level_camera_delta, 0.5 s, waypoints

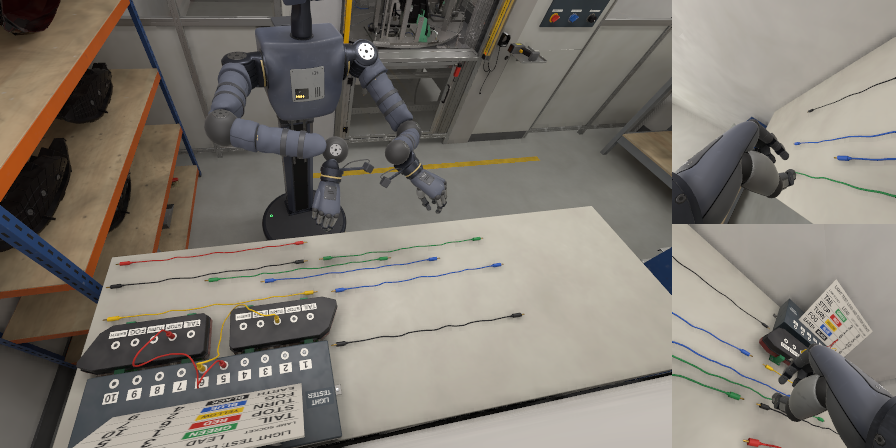R 18 721 546, -14 99 -6, 0 -6 -100, 6, tips 15 32 124, 16 62 126, 6 43 74, -10 40 66, -21 39 60. L 358 720 625, 39 92 -7, -69 34 64, 7, tips 15 -31 124, 15 -63 126, 6 -44 74, -10 -40 66, -21 -39 59. Base. Camera 908, 5 79 61, 100 -6 0

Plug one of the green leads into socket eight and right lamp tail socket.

R499499501500501500499t500500500i501500500m500500498r500500500l500500500 L500499502500500500501t500500500i500500500m500500499r500500500l500500500 B554503559
